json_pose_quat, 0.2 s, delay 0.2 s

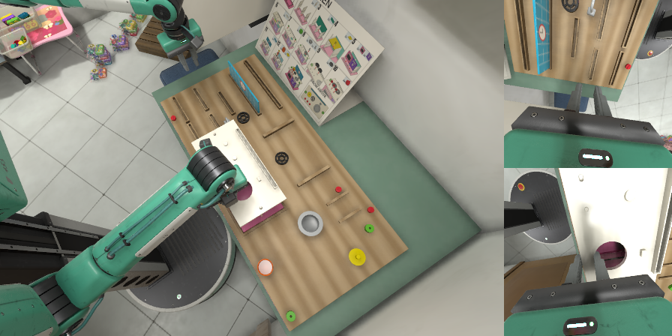R 339 -147 942, 0 0 -100, 100 -7 0, 22. L 478 261 976, 0 0 -100, -100 7 0, 23. Base. Camera 320 -348 1620, 16 32 -93, 81 -58 -6
{"right": {"position": [0.339, -0.147, 0.942], "rotation": [0.001, 0.732, 0.681, 0.001], "gripper": 0.022}, "left": {"position": [0.478, 0.261, 0.976], "rotation": [0.002, -0.682, 0.732, -0.001], "gripper": 0.023}, "base": [0.000, 0.000, 0.000]}

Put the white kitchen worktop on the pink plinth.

{"right": {"position": [0.339, -0.147, 0.937], "rotation": [0.002, 0.732, 0.681, 0.004], "gripper": 0.001}, "left": {"position": [0.478, 0.261, 0.977]}}
